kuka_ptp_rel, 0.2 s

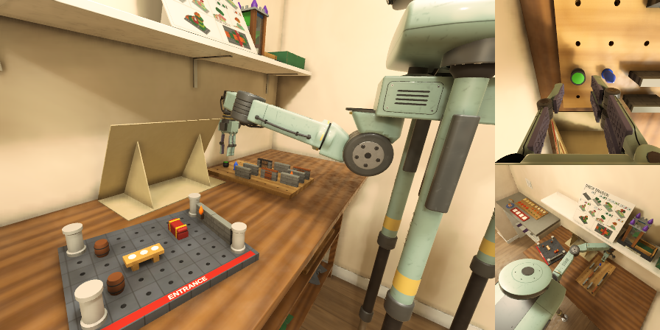R joints -4 104 95 61 79 95 44, 807 -271 98, 2 8 -100, -98 18 0, 41. Torso joints 618. Base. Camera 254 662 355, 41 -87 -28, -90 -44 6

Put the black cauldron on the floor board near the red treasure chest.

PTP_REL {A1 -0.33, A2 -1.40, A3 0.77, A4 1.16, A5 0.82, A6 -1.58, A7 -0.70}
